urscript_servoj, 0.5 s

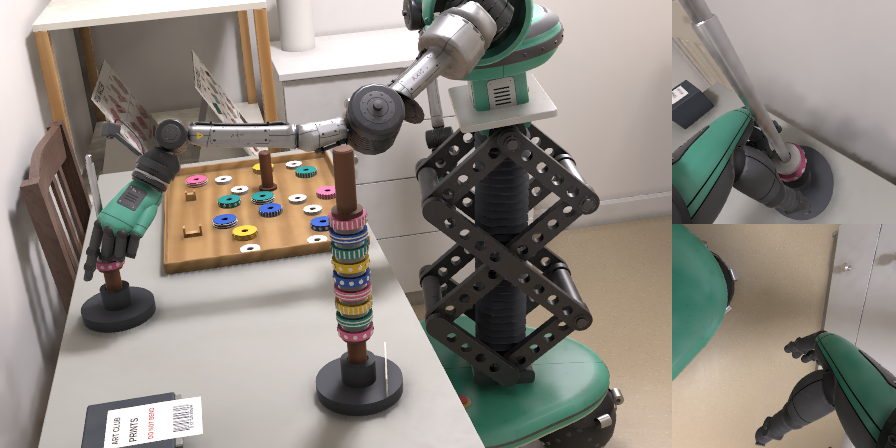R joints 37 68 -121 98 -158 35 -73, 7 -357 518, -69 16 -70, 60 -42 -69, 96, tips 15 -12 123, 21 106 124, 4 106 125, -13 107 122, -28 104 102. L joints 57 39 -24 52 17 -62 74, 681 534 864, 34 -12 -93, -34 -94 -1, 64, tips 15 6 124, 15 -101 125, 6 -43 74, -10 -40 66, -21 -39 59. Torso joints 240. Base. Camera 242 1763 1460, 5 -91 -41, -100 -2 -7
servoj([0.6388, 1.1826, -2.1154, 1.7185, -2.7554, 0.6057, -1.2693]) # right
rq_move(0) # right
set_thumb([0.015, -0.012, 0.123]) # right
set_index([0.021, 0.106, 0.124]) # right
set_middle([0.004, 0.106, 0.125]) # right
set_ring([-0.013, 0.107, 0.122]) # right
set_little([-0.028, 0.104, 0.102]) # right
servoj([0.9957, 0.6819, -0.4160, 0.9003, 0.2912, -1.0877, 1.2936]) # left
rq_move(86) # left
set_thumb([0.015, 0.006, 0.124]) # left
set_index([0.015, -0.101, 0.125]) # left
set_middle([0.006, -0.043, 0.074]) # left
set_ring([-0.010, -0.040, 0.066]) # left
set_little([-0.021, -0.039, 0.059]) # left
set_torso([0.240])
set_base([0.000, 0.000, 0.0000])

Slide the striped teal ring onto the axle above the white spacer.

servoj([0.6404, 1.1833, -2.1159, 1.7188, -2.7528, 0.6049, -1.2721]) # right
servoj([0.6335, 0.8906, -0.3146, 1.4322, 0.3929, -1.2495, 1.4517]) # left
rq_move(154) # left
set_thumb([0.015, -0.012, 0.124]) # left
set_index([0.015, -0.084, 0.125]) # left
set_base([0.000, 0.000, 0.0004])
